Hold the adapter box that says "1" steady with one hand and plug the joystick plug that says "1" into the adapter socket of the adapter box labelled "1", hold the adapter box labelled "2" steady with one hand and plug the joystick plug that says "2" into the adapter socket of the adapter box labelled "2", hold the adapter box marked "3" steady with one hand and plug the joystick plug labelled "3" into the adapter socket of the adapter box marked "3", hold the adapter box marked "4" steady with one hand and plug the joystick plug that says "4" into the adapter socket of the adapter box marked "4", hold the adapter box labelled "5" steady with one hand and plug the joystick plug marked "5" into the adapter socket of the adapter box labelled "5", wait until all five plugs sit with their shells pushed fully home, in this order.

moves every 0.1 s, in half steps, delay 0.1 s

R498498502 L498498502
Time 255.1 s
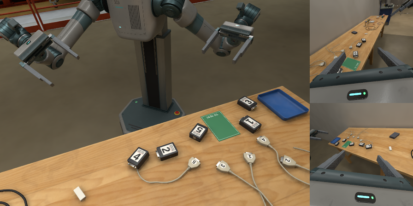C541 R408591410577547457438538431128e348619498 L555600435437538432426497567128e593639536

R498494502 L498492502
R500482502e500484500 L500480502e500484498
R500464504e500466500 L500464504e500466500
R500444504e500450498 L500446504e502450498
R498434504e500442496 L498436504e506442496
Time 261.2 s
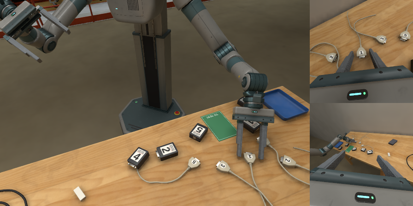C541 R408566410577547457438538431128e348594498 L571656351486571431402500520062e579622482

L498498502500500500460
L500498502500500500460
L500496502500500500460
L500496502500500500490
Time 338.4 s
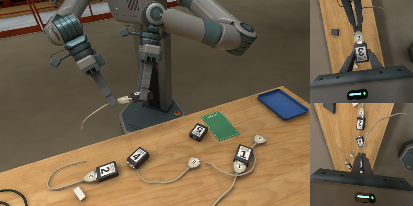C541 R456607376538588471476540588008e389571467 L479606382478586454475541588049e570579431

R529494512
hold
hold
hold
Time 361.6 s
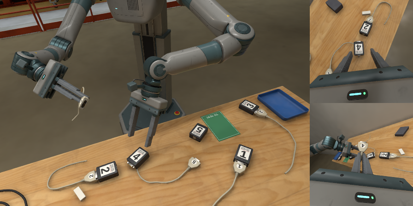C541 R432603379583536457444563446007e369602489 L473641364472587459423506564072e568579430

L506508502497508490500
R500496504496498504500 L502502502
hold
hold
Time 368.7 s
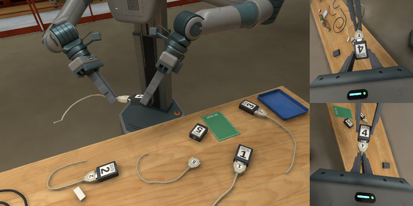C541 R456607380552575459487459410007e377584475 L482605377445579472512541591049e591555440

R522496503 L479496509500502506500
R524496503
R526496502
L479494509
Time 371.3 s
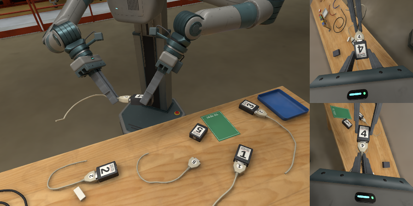C541 R457607380552574457484459410008e377584475 L482605377445579471512541590049e591556440

R498498504
hold
R496496504
R494492506
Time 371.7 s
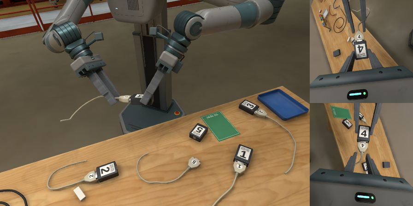C541 R457607380552574457484459410036e377584475 L482605377445578471512542590049e591555441

R489484511
R475472519
R459462526
R438454536 L498498502
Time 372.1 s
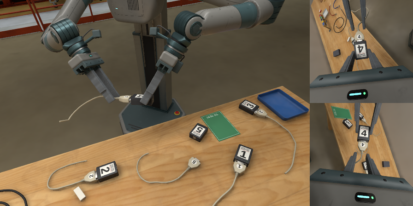C541 R455604381551574457484459410036e375584476 L482605377445579471512541590049e591555441

R416452543e435496526 L496500502502498500500
R397460552500500500500 L488506499506494500500
R387472555 L478512493510488501500
R391484554 L463524486514480503500
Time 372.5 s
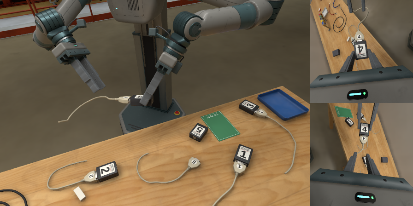C541 R441597388551574457484459410036e365583480 L481605377446579472510540591049e591556440

R405492550 L451534483520472503500
R430496538 L443544477524466503500
R453498525 L438546476526464504500
R475500514 L436548474526462504500
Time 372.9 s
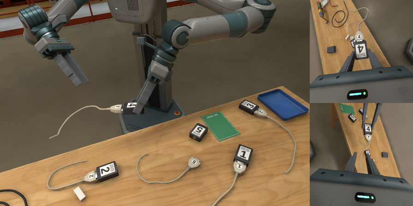C541 R426596395551574457484459410036e352584488 L473611373449582473495528596049e583561434

L436548476526460504500
R496498506 L438554476524460503500
L443560477522462503500
L449576481520466503500
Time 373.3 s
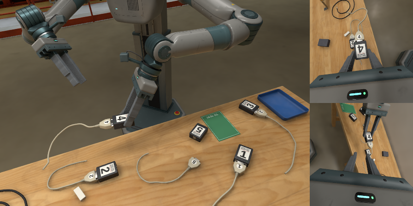C541 R424596396552574457484459410036e350584490 L463621368453585475473513595049e571567427

L459592486518470503500
L469608492514476503500
L480616495508482502500
L488612499504488502500
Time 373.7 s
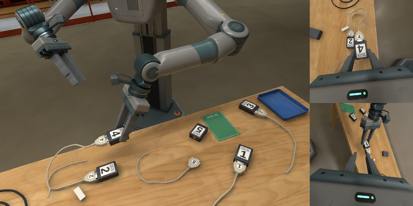C541 R424596396551574457484459410036e349584490 L456636365456586477457502590049e561575424

L494600500
L496576500e478532505
L498556502500500500500
L500532502
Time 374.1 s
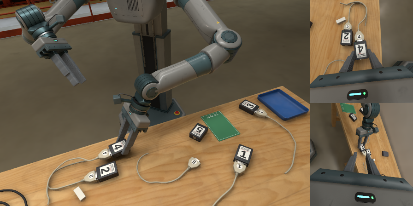C541 R424596396551574457484459410036e349584490 L455653365456587476454501589049e557583426

L498518504
hold
L500500502500500500519
hold
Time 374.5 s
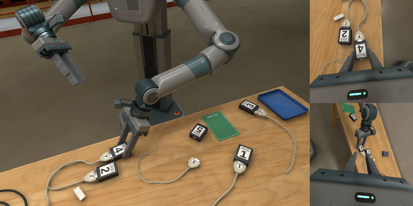C541 R424596396551574457484459410036e349584490 L455657365456587476454501589051e556584426

hold
hold
hold
hold
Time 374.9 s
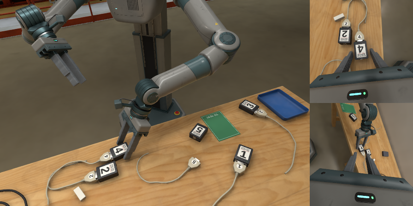C541 R424596396552574457484459410036e349584490 L455656365456587477454501589068e556584426

L502486504
L506474506
L516452507
L529436508498498500494
L550426505496496502500
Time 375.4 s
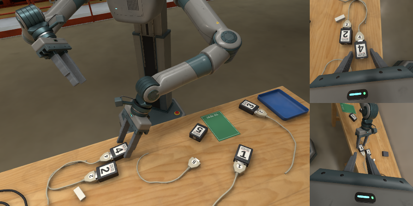C541 R424596396552574457484459410036e349584490 L456653365456587476454501589068e558583426

L572426502496494504500
L596436494494492508500
L609448488495490510500
L621464483493488510500
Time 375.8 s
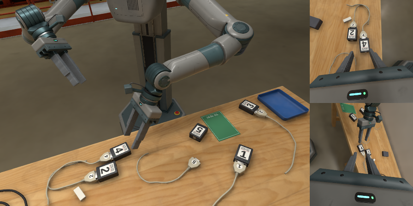C541 R424596396552574457484459410036e350584490 L467642365455585473451502587062e569577429

L623472481493488512500
L627484482493486512500
L627490481493486512500
L627498481493488512500
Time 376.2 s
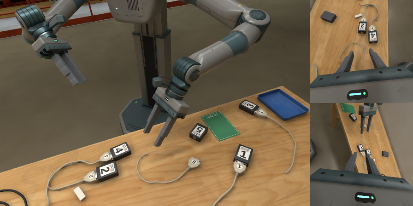C541 R424596396552574457484459410036e349584490 L487637362452581466445502584062e585570439

L625506481493488512500
L623518481493488512500
L621530481493488510500
L611536483493490510500
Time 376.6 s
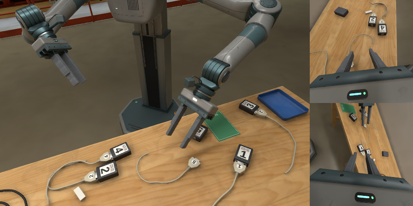C541 R424596396552574457484459410036e349584490 L508638359448576460439501579062e597564448

L597536486492490508500
L574528490494492506500
L552520493496494504500
hold
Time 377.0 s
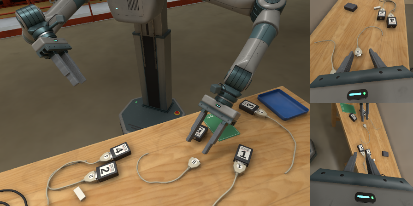C541 R424596396552574457484459410036e349584490 L525644356447571454435500576062e602561454

hold
L502500502
hold
hold
hold
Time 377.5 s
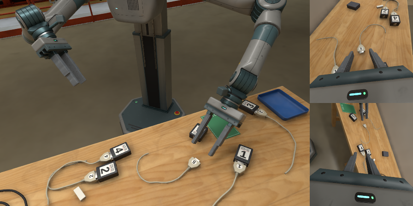C541 R424596396552574457484459410036e349584490 L529646355447570453434500575062e602561455

L494504498
L488512493e485514485
L477526483
L469538476
L464544472500500498500
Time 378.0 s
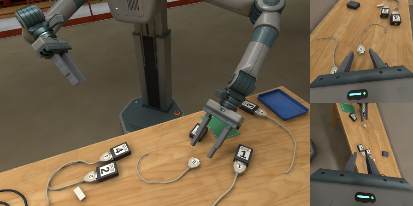C541 R424596396551574457484459410036e349584490 L527648354447570453434500575062e600563453

L464542472
L473530480
L483518489
L492506496
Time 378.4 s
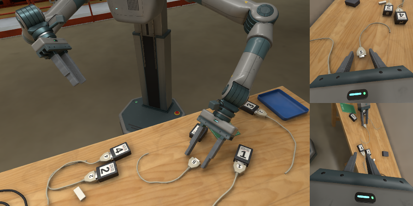C541 R424596396551574457484459410036e349584490 L522655349447571453434500575062e594571448

hold
hold
L500498502500500500460
L500498502500500500460
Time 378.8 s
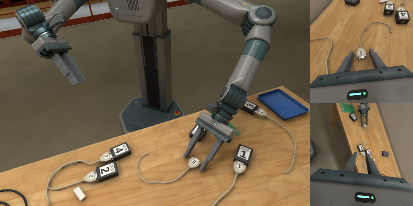C541 R424596396551574457484459410036e349584490 L521657348447571453434500575062e593572448

L498498502500500500460
L498498502500500500490
R500498502500500500494 L498496502500500500490
R502498500498500500500 L498488502500500500490
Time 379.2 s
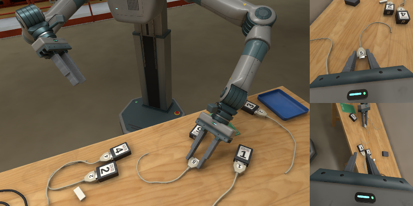C541 R424596396552574457484459410035e349584490 L521657348447571453434500575038e593572448

R508496498496498502500 L498478504
R516492495494494504500 L500458504
R525488490492492508500 L500438504
R535486486491488511500 L498418504498500498500
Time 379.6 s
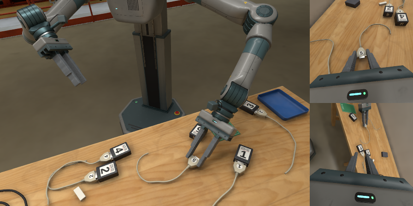C541 R426596395551574457486457411030e350584489 L521653348447571453434500575038e594570448

R541486484491486513500 L492404506496502498500
R541486482489486513500 L485392511492508496500
R541484482489486513500 L477384515488512495500
R541484482489486513500e536482470 L463382524482516493500
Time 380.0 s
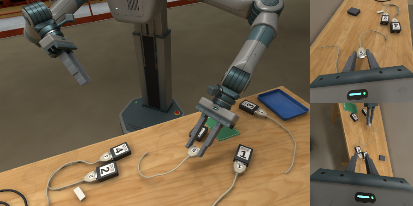C541 R432594392549575456496452412030e354580485 L520638349447570452435503576038e598563449

R539484484489486513500e536484472 L452382531479518491500
R539486484489484513500 L438394542477520489500
R537486484489484513500 L425402549475520489500
R535486484489486513500 L413416555475520489500
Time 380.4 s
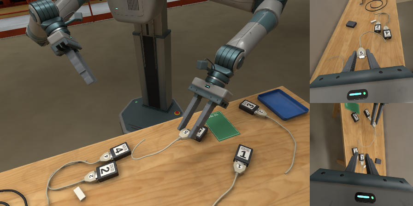C541 R439592389548576456507447416030e360577480 L512619354446568450444516581038e601556452

R535488484489486513500 L405426562475520489500
R533492484489488511500 L398438566475520487500
R531496484491488511500 L394446568473520488500
R527506486 L390458571473520486500
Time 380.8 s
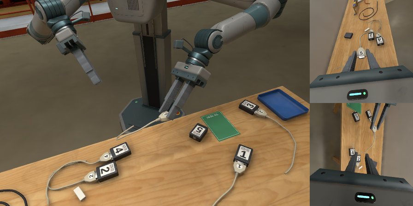C541 R445590385546577455518442420030e364574476 L496608363445564446455532584038e601555451

R523512487496494504500 L388470571471522486500
R519520485 L390478569471522486500e453544459
R517522485 L392484564471520486500e445544453
R515524487 L405490552475516487500e443546455
